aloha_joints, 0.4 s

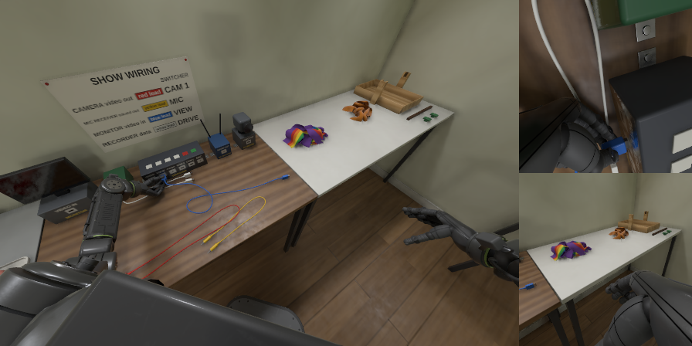R joints 101 104 -120 130 -106 26 -121, 408 -311 207, 14 64 -76, 97 -26 -4, 81, tips 13 -10 103, 18 89 104, 3 90 105, -11 90 102, -24 88 86. L joints 3 37 29 64 73 -64 116, 487 553 39, 95 -28 -11, 11 1 99, 4, tips 11 -29 104, 19 -46 106, 5 -47 105, -8 -34 49, -15 -29 50. Torso joints 771. Base. Camera 125 18 638, 63 16 -76, 25 -97 0
[0.047, 0.640, 0.505, 1.120, 1.266, -1.113, 2.016, 0.05, 0.011, -0.029, 0.104, 0.019, -0.046, 0.106, 0.005, -0.047, 0.105, -0.008, -0.034, 0.049, -0.015, -0.029, 0.050, 1.763, 1.813, -2.089, 2.262, -1.849, 0.455, -2.114, 1.00, 0.013, -0.010, 0.103, 0.018, 0.089, 0.104, 0.003, 0.090, 0.105, -0.011, 0.090, 0.102, -0.024, 0.088, 0.086, 0.771, 0.000, 0.000, 0.000]

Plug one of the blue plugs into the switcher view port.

[0.095, 0.657, 0.489, 1.066, 1.266, -1.112, 1.995, 0.00, 0.020, -0.069, 0.078, 0.015, -0.022, 0.093, 0.003, -0.027, 0.092, -0.008, -0.033, 0.049, -0.015, -0.030, 0.050, 1.764, 1.810, -2.090, 2.261, -1.854, 0.455, -2.109, 1.00, 0.013, -0.010, 0.103, 0.018, 0.089, 0.104, 0.003, 0.090, 0.105, -0.011, 0.090, 0.102, -0.024, 0.088, 0.086, 0.771, 0.000, 0.000, 0.000]
